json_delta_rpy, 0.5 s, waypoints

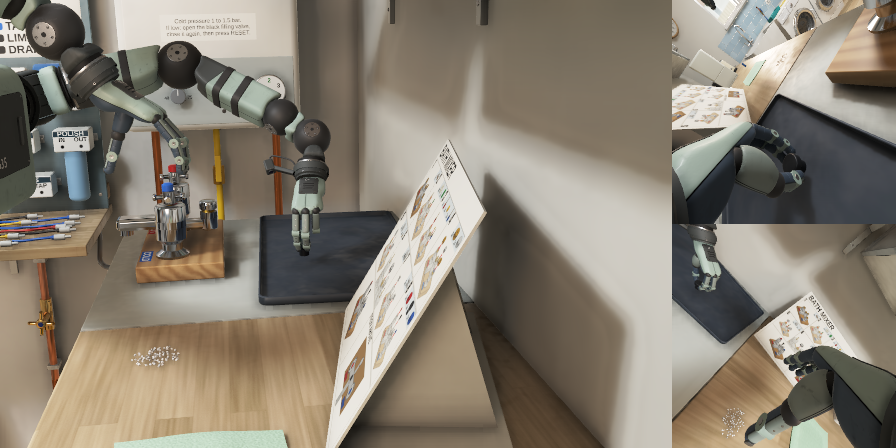R 403 -210 248, 0 0 -100, 100 0 0, 81, tips 13 -10 103, 18 89 104, 3 90 105, -11 90 102. L 594 108 43, 1 0 -100, 5 100 0, 19, tips 13 -23 104, 20 -54 105, 5 -55 105, -8 -34 49. Base. Camera 663 -1212 433, -1 97 -26, 100 0 -2

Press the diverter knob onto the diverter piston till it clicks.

{"right": {"position": {"x": -0.9, "y": 0.4, "z": 0.4}, "rotation": {"roll": 0.0, "pitch": -0.1, "yaw": 0.0}}, "left": {"position": {"x": -91.1, "y": 24.5, "z": 72.1}, "rotation": {"roll": 0.4, "pitch": 0.0, "yaw": -7.9}, "grip": 0.05, "thumb": {"thumb_x": 1.0, "thumb_y": -12.6, "thumb_z": -3.0}, "index": {"index_x": -1.0, "index_y": 7.0, "index_z": -2.0}, "middle": {"middle_x": 0.0, "middle_y": 5.0, "middle_z": -2.0}, "ring": {"ring_x": 0.0, "ring_y": -1.9, "ring_z": -2.4}}, "base": {"forward": -0.1, "left": 0.0, "turn_left": 0.0}}
